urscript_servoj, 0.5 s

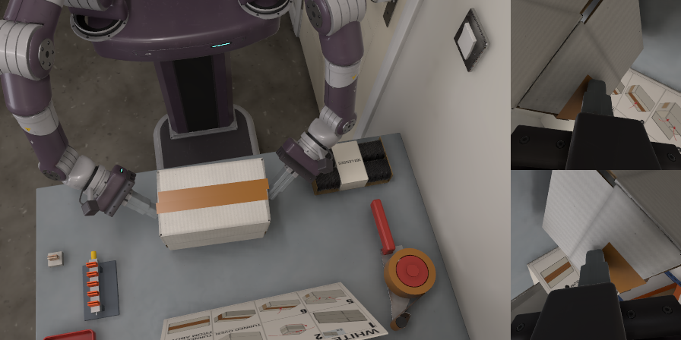R joints 19 38 47 85 -85 -58 -127, 476 -134 148, 43 75 -51, -47 67 58, 0. L joints 19 31 62 76 -82 -59 -130, 476 130 146, 48 -73 -48, 51 68 -53, 0. Torso joints 797. Base. Camera 895 4 1205, -41 9 -91, 18 98 1
servoj([0.3364, 0.6634, 0.8261, 1.4833, -1.4888, -1.0131, -2.2138]) # right
rq_move(255) # right
servoj([0.3279, 0.5418, 1.0816, 1.3211, -1.4329, -1.0273, -2.2744]) # left
rq_move(255) # left
set_torso([0.797])
set_base([0.000, 0.000, 0.0000])

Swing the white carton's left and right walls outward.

servoj([0.2725, 0.7898, 0.5740, 1.4256, -1.8386, -0.9442, -1.5617]) # right
servoj([0.2645, 0.6782, 0.7880, 1.3042, -1.7882, -0.9259, -1.6066]) # left
